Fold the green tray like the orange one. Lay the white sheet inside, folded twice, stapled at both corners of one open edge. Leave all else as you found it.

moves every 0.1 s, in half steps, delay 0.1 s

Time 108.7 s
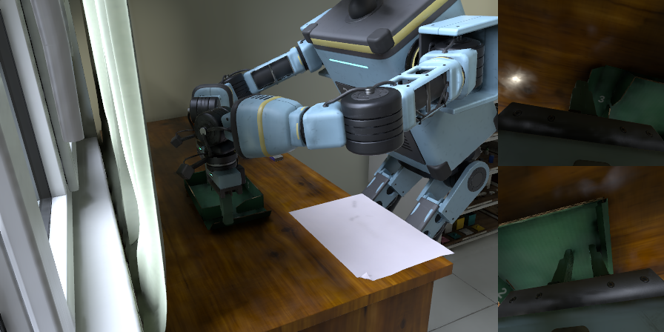C523 R468624511499600499466500594029e483574587 L481617451502600494465506593000e548553418

L489500524
L487508527
L490522522
L492522514
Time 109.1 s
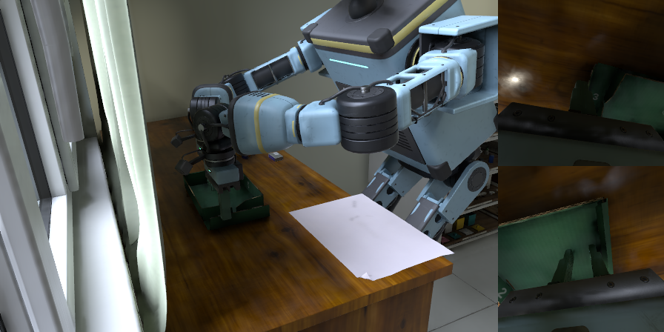C523 R468624511499600499466500594029e483574587 L480617454502600495465505594000e546553420

L494506511
L495488509
L494476511500500500512
L494470511
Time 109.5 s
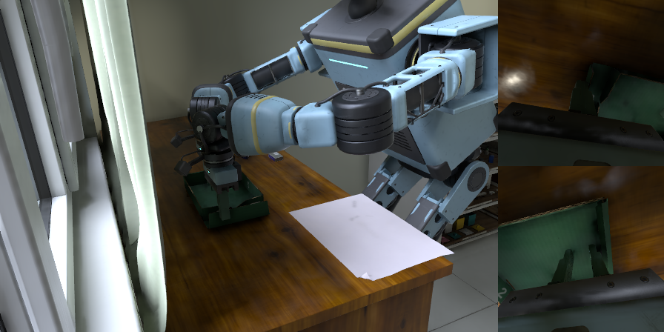C523 R468624511499600499466500594029e483574587 L479617457502600495465505594000e545554421

L495468509500500500520
L494472511
L492478514500500500510
L489486517
